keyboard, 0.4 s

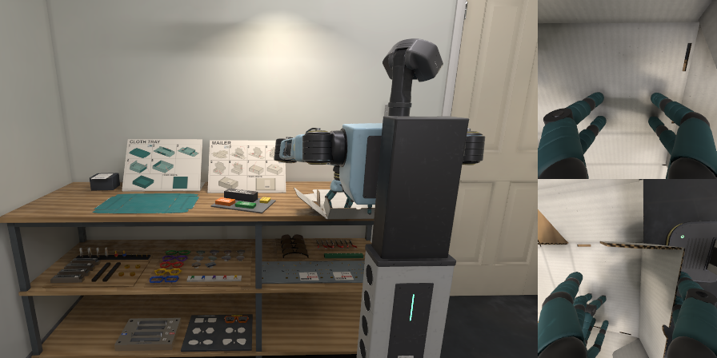R 431 446 1358, 0 97 22, 4 22 -97, 112, tips 18 -66 131, 19 68 130, -19 69 130, -19 -66 131. L 322 497 1443, 0 100 1, -100 0 -4, 60, tips 19 38 131, 19 -38 131, -19 -38 131, -19 38 131. Base. Camera 514, 0 25 97, 100 -1 0

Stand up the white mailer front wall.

R> a2 f11 w20 k11 x7 index 0 -2 1 middle 0 -1 1 L> w1 x2
